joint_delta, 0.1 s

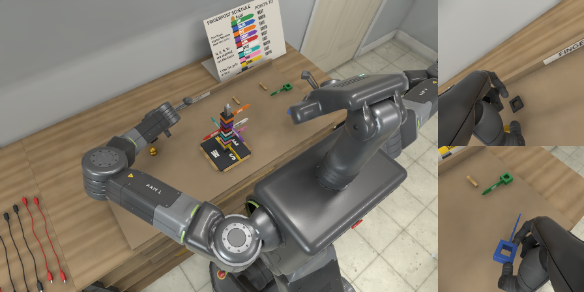R joints 53 90 -76 139 47 -65 137, 324 -322 132, 22 51 -83, 39 -83 -40, 16, tips 17 25 107, 17 67 108, 6 44 65, -10 41 58, -21 40 53. L joints 93 30 -115 90 52 -57 87, 570 141 112, -1 -2 -100, -99 -14 1, 27, tips 16 -18 107, 16 -76 108, 6 -44 74, -10 -40 66, -22 -39 59. Torso joints 343. Base. Camera -76 328 1004, 43 -31 -85, -57 -82 1

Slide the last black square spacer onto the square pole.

R571453570506634446346485t501511495i502487494m500500498r500501499l500501499 L470448469374507517457501t501499500i500500500m500500500r500500500l500500500 T496 B500500500
